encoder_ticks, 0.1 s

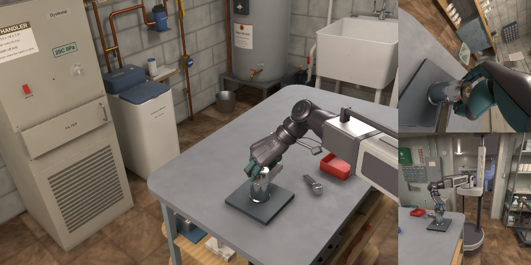R joints 12 88 86 41 -74 -110, 679 -14 998, 39 -5 -92, 12 99 0, 50, tips 15 16 122, 23 81 123, 6 80 123, -8 29 68, -17 30 59. Torso joints 708. Camera 75 590 1678, 71 -47 -53, -59 -80 -9
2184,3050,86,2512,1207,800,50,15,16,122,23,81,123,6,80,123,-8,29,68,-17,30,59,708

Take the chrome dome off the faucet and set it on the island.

2185,3055,86,2511,1202,802,35,20,57,106,21,58,119,6,55,115,-8,29,64,-17,31,58,708
